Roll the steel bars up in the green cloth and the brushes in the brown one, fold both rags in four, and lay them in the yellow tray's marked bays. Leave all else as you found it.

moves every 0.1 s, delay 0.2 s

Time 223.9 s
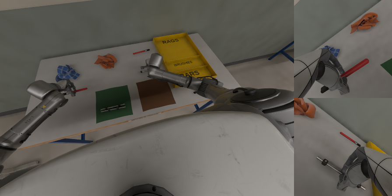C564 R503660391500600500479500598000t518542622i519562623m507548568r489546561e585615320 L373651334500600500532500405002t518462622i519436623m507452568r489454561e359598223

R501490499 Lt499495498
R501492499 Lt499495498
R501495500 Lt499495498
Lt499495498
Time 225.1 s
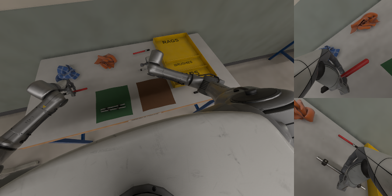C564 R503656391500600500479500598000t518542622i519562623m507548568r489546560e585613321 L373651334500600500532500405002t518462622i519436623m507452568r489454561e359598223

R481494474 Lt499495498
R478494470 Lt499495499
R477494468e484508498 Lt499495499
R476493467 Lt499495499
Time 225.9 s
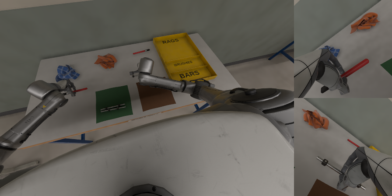C564 R486651369500600501479499598000t518542622i519562623m507548568r489546560e573621317 L373651334500600500532500405002t518462622i519436623m507452568r489454561e360598223

R476496467e477507496 Lt499495498
R476497467 Lt499495498
R476498467 Lt499495499
R476501467 Lt499495499
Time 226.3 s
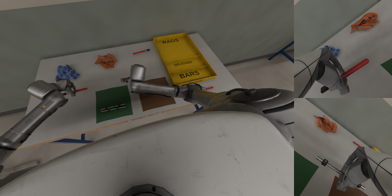C564 R476650355500600501479499598000t518542622i519562623m507548568r489546560e564625315 L373651334500600500532500405002t518462622i519436623m507452568r489454561e360598224

R476502467 Lt499495499
R477502467e475507491 Lt499495498
R477502466e475506491 Lt499495498
R476502467e474505489 Lt499495498
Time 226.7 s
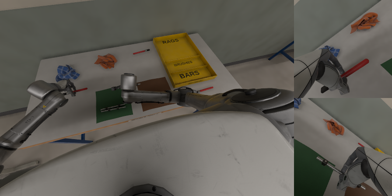C564 R465650342500600500479500598000t518542622i519562623m507548568r489546560e553629310 L373651334500600500532500405002t518462623i519436623m507452568r489454561e360598224

R476502467 Lt499495498
R476502466 Lt499495498
R476502466 Lt499495498
R477502467 Lt499495499
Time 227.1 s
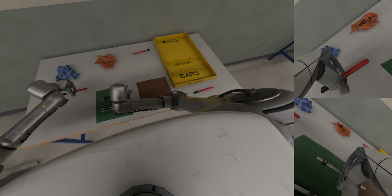C564 R455652328500600500479500598000t518542622i519562623m507548568r489546560e542631304 L373651334500600500532500405002t518462622i519436623m507452568r489454561e360598224

R478502469e475501487 Lt499495499
R480504472t500505498e479500489 Lt499495499
R484506477t500505498 Lt499495498
R490510485t500505498 Lt499495498
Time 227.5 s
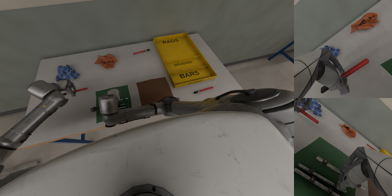C564 R445653315500600500479500598000t518542622i519562623m507548568r489546560e532632298 L373651335500600500532500405002t518462622i519436623m507452568r489454561e360598224

R496512492t500505498 Lt499495498
R500512497t500505498 Lt499495498
R501510499t500505498 Lt499495498
R501508499t500505498 Lt499495498
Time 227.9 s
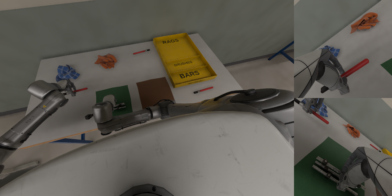C564 R441658309501600500479500598000t518542622i519562623m507548568r489546560e530633295 L373651335500600500532500405002t518462622i519436623m507452568r489454561e360598224

R501506499t500505498 Lt499495499
R501504500t500505498 Lt499495499
R501502500t500505498 Lt499495499
Rt500505498 Lt499495498
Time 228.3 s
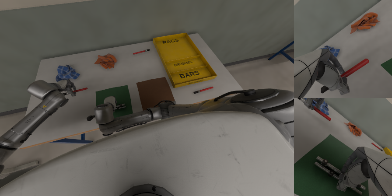C564 R441662309500600500479500598000t518542622i519562623m507548568r489546560e531634294 L373651335500600500532500405002t518462622i519436623m507452568r489454561e360598224

Rt500505498 Lt499495498
R501499499t500505498 Lt499495498
Rt500505498 Lt499495498
Rt500504499i501496499 Lt499495498
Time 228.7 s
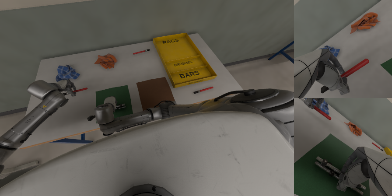C564 R441662309500600500479500598000t518542622i519562623m507548568r489546560e531634294 L373651335500600500532500405002t518462622i519436623m507452568r489454561e360598224

Rt500501499i500499499 Lt499495498
Rt500499500i500501500 Lt499495499
Lt499495499
Rt500499500i500501500 Lt499495499
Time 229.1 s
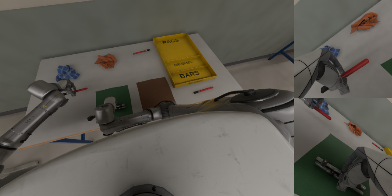C564 R441662309500600500479500598000t518541622i519562624m507548568r489546560e531634294 L373651335500600500532500405002t518462622i519436623m507452568r489454561e360598224

Rt500499500 Lt499495498
Rt500497500i500503500 Lt499495498
Rt499494500i499506500m500499503r500499503 Lt499495498
Rt499494500i499505500m500499506r500499506 Lt499495498
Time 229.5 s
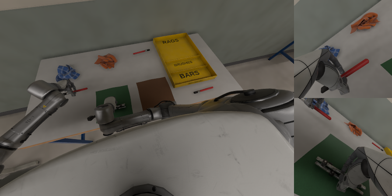C564 R441662309500600500479500598000t518540622i519564624m507548568r489546560e531634294 L373651335500600500532500405002t518462622i519436623m507452568r489454561e360598224

Rm500500506r500499507 Lt499495498
Rm500500507r500499506 Lt499495498
Rt500499500m499500506r500499505 Lt499495499
Rm499499505r500499504 Lt499495499
